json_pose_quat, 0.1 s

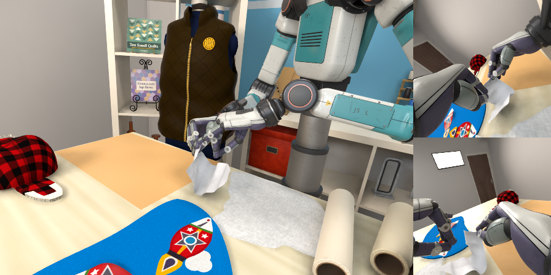R 403 130 882, 19 85 -49, 97 -8 24, 0, tips 14 46 121, 21 53 121, 3 49 124, -13 48 120, -28 50 106. L 357 184 895, 30 -9 -95, -91 27 -31, 0, tips 15 -43 121, 21 -54 121, 4 -50 122, -12 -52 120, -28 -101 99. Camera 481 741 1122, -15 -93 -32, -99 14 6
{"right": {"position": [0.403, 0.130, 0.882], "rotation": [0.259, -0.592, -0.628, -0.434], "gripper": 0.000, "thumb": [0.014, 0.046, 0.121], "index": [0.021, 0.053, 0.121], "middle": [0.003, 0.049, 0.124], "ring": [-0.013, 0.048, 0.120], "little": [-0.028, 0.050, 0.106]}, "left": {"position": [0.357, 0.184, 0.895], "rotation": [0.095, -0.589, 0.792, -0.127], "gripper": 0.000, "thumb": [0.015, -0.043, 0.121], "index": [0.021, -0.054, 0.121], "middle": [0.004, -0.050, 0.122], "ring": [-0.012, -0.052, 0.120], "little": [-0.028, -0.101, 0.099]}}

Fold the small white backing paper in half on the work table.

{"right": {"position": [0.397, 0.129, 0.869], "rotation": [0.258, -0.586, -0.631, -0.437], "thumb": [0.023, 0.086, 0.091], "index": [0.019, 0.029, 0.109], "middle": [0.006, 0.034, 0.115], "little": [-0.028, 0.051, 0.106]}, "left": {"position": [0.360, 0.181, 0.886], "rotation": [0.086, -0.583, 0.798, -0.121], "thumb": [0.015, -0.045, 0.120], "index": [0.020, -0.053, 0.121], "middle": [0.004, -0.049, 0.122], "ring": [-0.012, -0.053, 0.120], "little": [-0.028, -0.102, 0.099]}}
